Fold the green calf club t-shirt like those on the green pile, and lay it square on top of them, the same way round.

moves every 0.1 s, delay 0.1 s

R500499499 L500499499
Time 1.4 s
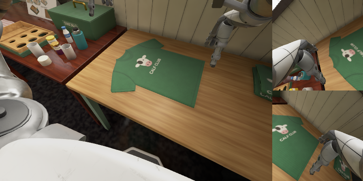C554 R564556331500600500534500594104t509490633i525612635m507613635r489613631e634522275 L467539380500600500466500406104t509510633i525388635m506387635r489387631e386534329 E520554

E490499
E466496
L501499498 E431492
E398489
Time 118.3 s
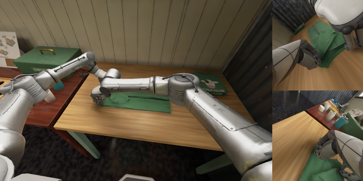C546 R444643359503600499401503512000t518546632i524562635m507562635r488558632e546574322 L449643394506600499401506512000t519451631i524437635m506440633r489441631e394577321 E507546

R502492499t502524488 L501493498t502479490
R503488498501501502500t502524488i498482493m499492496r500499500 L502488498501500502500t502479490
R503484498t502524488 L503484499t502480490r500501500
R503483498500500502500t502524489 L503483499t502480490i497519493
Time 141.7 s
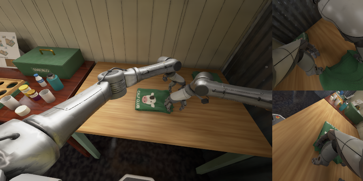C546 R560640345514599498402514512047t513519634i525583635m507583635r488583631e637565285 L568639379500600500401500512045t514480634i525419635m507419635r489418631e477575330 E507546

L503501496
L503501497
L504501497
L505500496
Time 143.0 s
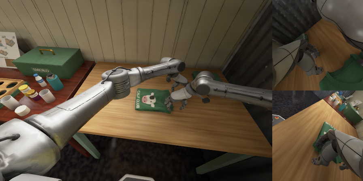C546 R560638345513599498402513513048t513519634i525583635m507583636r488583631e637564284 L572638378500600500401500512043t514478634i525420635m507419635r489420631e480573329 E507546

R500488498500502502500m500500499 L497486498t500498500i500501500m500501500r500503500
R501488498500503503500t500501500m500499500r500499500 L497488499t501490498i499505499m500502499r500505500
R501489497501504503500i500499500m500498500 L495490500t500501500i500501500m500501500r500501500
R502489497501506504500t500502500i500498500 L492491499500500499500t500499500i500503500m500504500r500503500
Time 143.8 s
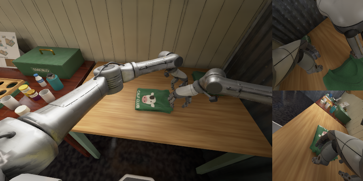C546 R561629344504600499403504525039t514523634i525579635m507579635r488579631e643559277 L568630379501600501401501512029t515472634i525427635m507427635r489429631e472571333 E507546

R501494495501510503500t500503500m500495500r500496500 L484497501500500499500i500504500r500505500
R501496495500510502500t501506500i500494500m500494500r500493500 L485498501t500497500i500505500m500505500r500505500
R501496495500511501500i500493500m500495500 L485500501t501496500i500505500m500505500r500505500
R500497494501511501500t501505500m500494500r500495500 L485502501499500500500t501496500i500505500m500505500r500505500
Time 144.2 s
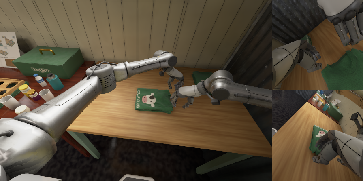C546 R562626342500600500408500539031t515527634i525575635m507575635r488574631e646558272 L562628380502600501401502512017t516466634i525433635m507433635r489435631e465572335 E507546

R499497495501511501500t501506500i500495500m500495500r500495500 L485504501t501496500i500505500m500505500r500505500
R499497495501511501500i500495500m500495500r500495500 L487504500t501496500i500505500m500505500r500505500
R500498496500510500500i500495500m500495500r500495500 L490505500t501496500i500505500m500505500r500505500
R499499496500509500500t501504500i500495500m500495500r500495500 L492506500t501496500i500505500m500505500
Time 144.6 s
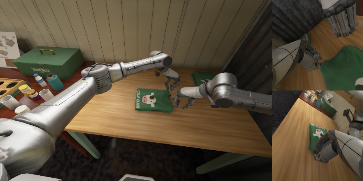C546 R563625340499600501416498554018t516534634i525568635m507568635r488568631e648559268 L557630380502600500401502512006t517461634i525439636m507439635r489441631e460573335 E507546

R499499497500509500500i500495500m500495500r500495500 L495506500t501496500i500505500m500504500e502501499
R498499497501508500500t501504500i500495500m500495500r500495500 L498506499t501496500e504500499
R498499498501507500500t501504500i500495500m500495500r500495500 L499507499t500497499i500503499
R497499498500506500500t501504500i500495500m500494500r500495500 L499508498t501487495i498508496m500504498
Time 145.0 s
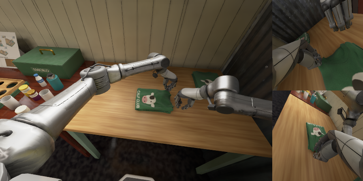C546 R563625339498600501423498564008t516538634i525562636m507562636r488562631e648562265 L555633381502600500401502512000t517457634i525444636m507445635r489444631e459574335 E507546

R497499498500506500500t501504500i500494500m500495500r500495500 L499509499t503477490i497514494m499507496
R497499498500506500500t501504501 L499510499t501484494i498510496m499505498r500503500
R497500499500505500500t501504500 L499511499t502477490i496515494m499506497r500504500
R497500499500504499500t500503499i499497499m500498499 L499510498t503473487i495518492m500507497
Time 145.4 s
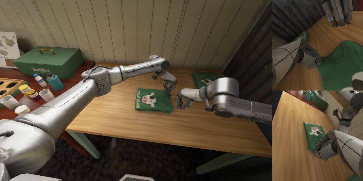C546 R562625339498600501429498571000t517542634i525556636m507556636r488556631e648564265 L555637381502600500401502512000t518453633i526445636m506447634r489445632e460576334 E507546

R497499499500503499500t501509497i498495498m499497499 L499506498t503474487
Rt501513495i498492497m499496498 Lt503474487m500506497
Rt500504499i499497499m500499500 L498499499t503474487i498521491
Rt500503499 Lt503474487
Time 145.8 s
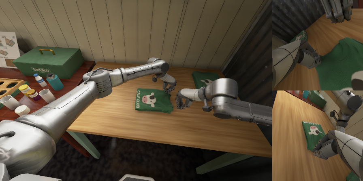C546 R561625339499600501432499574000t518545634i525555636m506554635r488555631e648566265 L555640381502600500401502512000t518451633i523443636m506449634r489448631e460578334 E507546

Ri499497499 Lt503474487
Rt500503499 Lt503475487
L500499499t503475487
Lt503475487
Lt503475487
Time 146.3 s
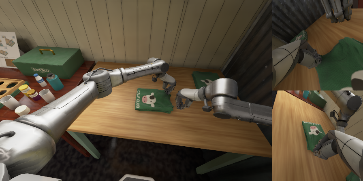C546 R561625339499600501432499574000t517544634i525555636m507554635r488555631e648566265 L555640381502600500401502512000t518451633i525444636m506449634r489448631e461578334 E507546

Ri500498499m500499499 Lt503475487
Lt503475487
Lt503475487
R499499499500501500500i499497499 L498495499t503475487
R499499500500502500500 L498487499t503475487
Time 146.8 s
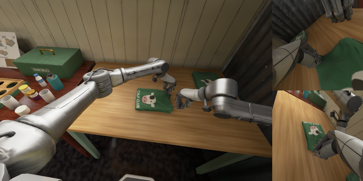C546 R561625339499600501432499574000t518544634i525555636m507554635r488555631e648566265 L555640381502600500401502512000t518451633i525444636m506450634r489448631e461578334 E507546

R498499501501503500500 L497482499500501500500t503475487
R497499502501504500500 L496481498t503475487
R496499503500505500500 L494483498500501500500t503475487
R496499504500506500500 L492486498500502500500t503475487
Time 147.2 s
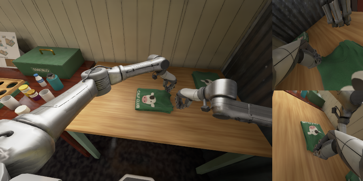C546 R561625340499600502435498576000t518544634i525555636m507554635r488555631e647568265 L554635381502600500401502513000t518451633i525444636m506450634r489448631e459576335 E507546

R496499505500507500500 L487489497500503500500t503475487
R495500506500509500500 L480490495500505500500t502480491i497516493m500503498r500496500
R493500508500510500500e493510510 L472490495500506500500t502480491e477496503
R492500509501510500500 L466491494500507500500t501486494i496512495m500501499e473496503
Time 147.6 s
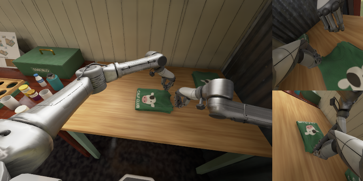C546 R559625342499600501443498582000t517544634i525555636m507554635r488555631e646571267 L549630380502600500402502517000t518451633i526444636m506449634r489448631e453574336 E507546

R491500511501510499500 L463493493499508500500t501494497i496506497m500499500e472497502
R490501511500511500500 L461494492499509500500t500501500i497502499m500498501
R490500512500510500500 L463495492499509500500t500502500i499503499m500498501
R491500512500510499500 L466496493499508500500
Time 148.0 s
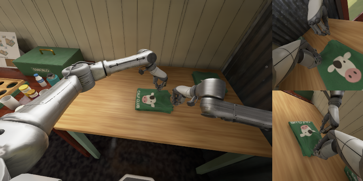C546 R557626347499600502456498590000t517544634i525555636m507554635r488555631e642576273 L536627378502600500404502528000t518452633i526444636m506448634r489444631e440573337 E507546

R491500512501510499500 L469498493499508500500i499503499
R489501512501510500500 L472499492499508500500
R489502513501510500500 L475501492500508500500
R488502514501509499500 L476503492499507501500
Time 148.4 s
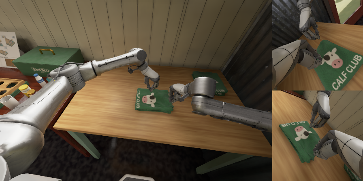C546 R553626352499600502469498595000t517544634i525555636m507554635r488555631e637582278 L523626375502600500408502539000t518454633i526444636m506447634r489444631e430573336 E507546

R487503515501509499500 L477504492499507501500
R487503515500509500500 L479505492499507500500
R488504513500509500500 L481506493500507500500
R490504512501508500500 L483505494500506500500i500502499e492500498
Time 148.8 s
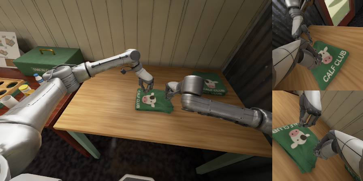C546 R548628359499600502484498599000t517544634i525555636m507554635r488555631e627588287 L513629371502600499413502549000t518454633i526444636m506447634r489444631e422575334 E507546

R491505510501506500500 L488505494
R493505508501504500500 L492505496499502500500
R494506505501503500500 L495507497
R496508505500503499500 L496507498
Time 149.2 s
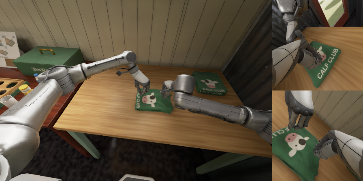C546 R545630363499600503491497600000t517544634i525555636m507554635r488555631e624590290 L509631370502600499415502553000t518454633i526444636m506447634r489444631e420575333 E507546

R497509504500502499500 L497508498m500499500
R497509503 L498508498
R498509501501501500500 L499508498
R499508499 L500507499
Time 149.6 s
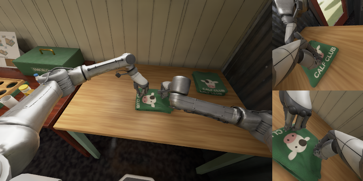C546 R543635365500600503494497600000t517544634i525555636m507554635r488555631e620593291 L508635369502600498415503553000t518454633i526444636m506447634r489444631e420578332 E507546

R500507499e499502499 L500507499
R500507499t501508497i499492498m499497499r500496500e499501500 L499507499
R500507499t502520492i497486495m499493497 L499507499t501495498i498506498m500502500r500504500
R499508499t503530486i495481492m499490496 L499507499t503484493i496513495m500505498
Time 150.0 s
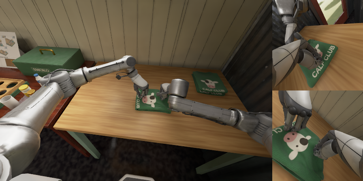C546 R543638365500600503495497600000t518545634i525555636m507554635r488555631e620594290 L508638370502600498415503553000t518454633i526444636m506447634r489444631e420579332 E507546

R500506499t503529486 L500504499t505474487i495519492m500508496
R500503499t503528486i494482491
Rt503528486m500493496 Lt505475488m499506497
Rt503528486i493483492 Lt503474488i499522491
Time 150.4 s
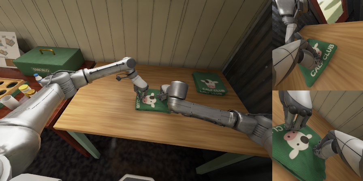C546 R543640365500600503495497600000t518547633i527553635m506550634r488551631e620596289 L508640370502600498415503553000t518452632i521443636m507450633r489448631e421580332 E507546

Rt503527487 Lt503474488
Rt503527487 Lt503475487
Rt503526487i492481491 Lt503475487i495520491
R500499499t503527486 L500500499t503474487m500505497
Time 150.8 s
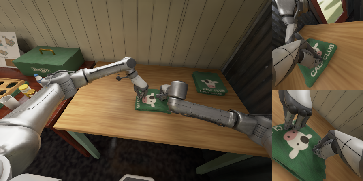C546 R543640365500600503495497600000t518549633i527554636m507549634r488551631e620596289 L508640370502600498415503553000t518451633i527445636m505451633r489448631e421580332 E507546

Rt503527486 Lt503474487
Rt503527486 Lt503474487i496522490
Rt503527486 Lt503475487m500504498
Rt503527486 Lt503475487
Rt503527486 Lt503475487
R500500499t503527486 Lt503475487
Rt503527486 L500500499t503475487
Rt503527486 Lt503475487
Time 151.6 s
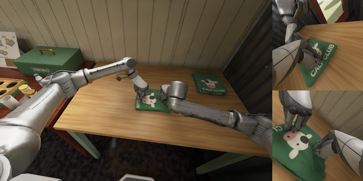C546 R544640365500600503495497600000t518549633i528554636m507549634r488551631e620596289 L508640370502600499415503553000t519449632i526443637m506452633r489448631e421580332 E507546

R500500499t503527486 Lt503475487
Rt503527486 L499500499t503475487
Rt503527486 Lt503475487
Rt503527486 Lt503475487
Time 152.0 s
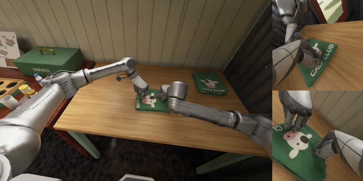C546 R544641365500600503495497600000t518549633i528554636m507549634r488551631e620596289 L508641370502600498415503553000t519449632i526443637m506452633r489448631e421580331 E507546

R500500500t503527486 L500500499t503475487
Rt503527486 Lt503476487
R499500499t503527486 Lt503476487
Rt503527486 Lt503475487
Rt503527486 Lt503476487
Rt503527486 Lt502476488
Rt503527486 Lt502476487
R500500499t503527486 Lt503476487
R500501499t503527486 L500501499t503476487
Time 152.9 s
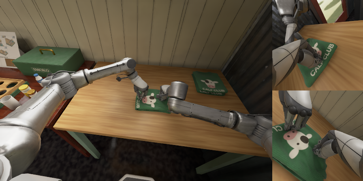C546 R544641365500600503495497600000t518549633i528554636m507549634r488551631e620596289 L508641370502600499415503553000t519449632i526443637m506452633r489448631e421580331 E507546

R500502499t503527486 L500502499t503476487
Rt503527486 Lt502476488
Rt503527486 Lt502476488
Rt503527486 Lt502476487
Rt503527486 Lt503475487
Rt503527486 Lt503475487
R500500499t503527486 L499500499t503476487
R500501499t503527486 L499501499t503476487
Rt503527486 Lt503476487
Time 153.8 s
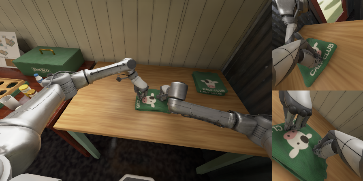C546 R544642365500600503495497600000t518549633i528554636m507549634r488551631e620596289 L508641370502600498415503553000t519449632i526443637m506452633r489449631e421581331 E507546

Rt503527486 L500500499t502476487
Rt503527486 Lt502476487
Rt503527486 Lt502476487
Rt503527486 Lt502476487
Rt503527486 Lt502476487
R500500500500499500500t503527486 L500500499500499500500t502476487
R500500501500498500500t503527486 L500500498500498500500t502476487
R501500503500497500500t503526487 L501500498501496500500t502476487
